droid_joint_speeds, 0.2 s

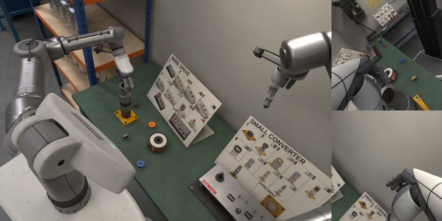R joints 93 60 -48 90 -105 96 -133, 646 -171 566, 0 0 -100, 100 0 0, 104, tips 9 -10 133, 25 112 135, 7 113 135, -11 113 131. L joints 52 74 -47 86 123 -86 -86, 582 422 240, 2 -1 -100, 27 96 -1, 56, tips 12 -13 134, 26 -85 136, 7 -86 136, -11 -44 65. Torso joints 877. Base. Camera 9 -210 1048, 55 36 -75, 63 -77 9

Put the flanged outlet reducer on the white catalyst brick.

[0.00, 0.00, 0.00, 0.00, 0.00, 0.00, 0.00, 0.00, 0.000, 0.000, 0.000, 0.000, 0.000, 0.000, 0.000, 0.000, 0.000, 0.000, 0.000, 0.000, 0.07, 0.08, 0.06, 0.07, 0.07, -0.09, 0.10, 0.48, 0.000, 0.000, 0.000, -0.005, -0.002, 0.000, 0.000, 0.000, 0.000, -0.004, -0.001, 0.014, 0.000, 0.000, 0.000, 0.00]
